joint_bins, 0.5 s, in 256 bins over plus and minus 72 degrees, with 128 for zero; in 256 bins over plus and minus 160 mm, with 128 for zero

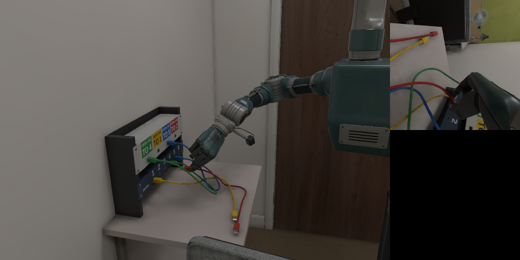R joints 77 29 -93 114 50 -35 -27, 485 144 113, 66 25 -71, -36 93 0, 3, tips 15 33 124, 16 58 126, 7 45 63, -10 43 56, -22 41 51. Torso joints 718. Base. Camera 36 881 503, 49 -82 -30, -87 -50 -4

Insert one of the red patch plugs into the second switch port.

122 119 131 108 120 127 133 0 129 137 123 130 119 122 128 128 128 128 128 128 128 128 128 128 128 128 128
